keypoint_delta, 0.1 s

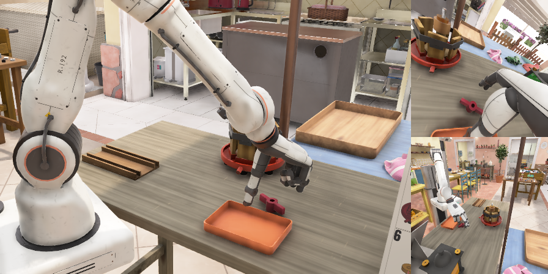R 188 529 954, -5 100 7, 84 0 54, 136, tips 22 -16 175, 34 149 177, 9 149 178, -14 57 94, -30 56 84. Base. Camera 589, 1 37 93, 100 -2 0

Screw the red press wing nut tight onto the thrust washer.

R500502501508499505493499496t500513502i500493501m500492500r500500499l500500500 B500500500
